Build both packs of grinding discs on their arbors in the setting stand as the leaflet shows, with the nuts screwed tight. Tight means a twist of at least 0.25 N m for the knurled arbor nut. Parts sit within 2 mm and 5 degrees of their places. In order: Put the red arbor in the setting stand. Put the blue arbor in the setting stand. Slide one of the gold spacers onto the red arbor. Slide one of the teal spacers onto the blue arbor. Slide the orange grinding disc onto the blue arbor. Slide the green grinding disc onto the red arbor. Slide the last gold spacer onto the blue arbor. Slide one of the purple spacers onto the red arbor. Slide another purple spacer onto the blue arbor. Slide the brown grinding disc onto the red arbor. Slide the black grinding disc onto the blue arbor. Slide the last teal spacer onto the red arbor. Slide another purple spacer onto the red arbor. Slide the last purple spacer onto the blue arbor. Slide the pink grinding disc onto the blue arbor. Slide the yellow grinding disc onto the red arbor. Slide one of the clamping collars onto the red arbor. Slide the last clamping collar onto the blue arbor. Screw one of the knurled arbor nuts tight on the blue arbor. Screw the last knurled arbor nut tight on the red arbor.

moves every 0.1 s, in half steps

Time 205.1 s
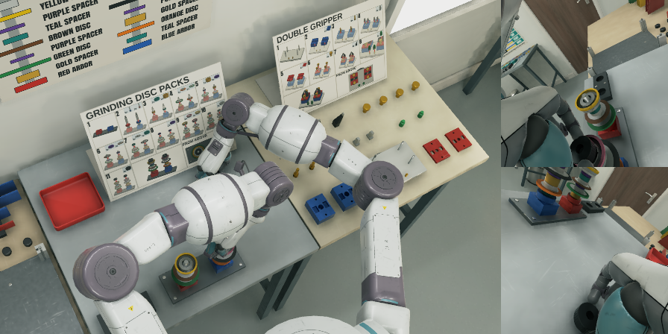C561 R514922464499600500436499423028t524524633i524592635m508554592e626870436 L523885394501600499565501576017t525468633i526417635m509444579e458814348

L498498499
L498496499
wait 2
Lt500492497i501509497
L500496500501498498500t500500499i500501500
Lt500501500i500499500
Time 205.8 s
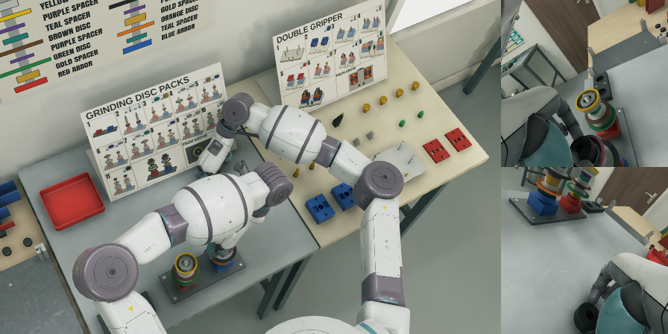C561 R514922464499600500436499423028t524524633i524592635m508554592e626870436 L523885394501600499565500576018t524468633i525416635m509444579e458814348

L498498499500492500500
L500500500500454500500t500501499i500500499e498496496
L502500501500414500500t500501499i500499499e492492488
L500500503500390500500t500505500i499495500m500500501e478494479
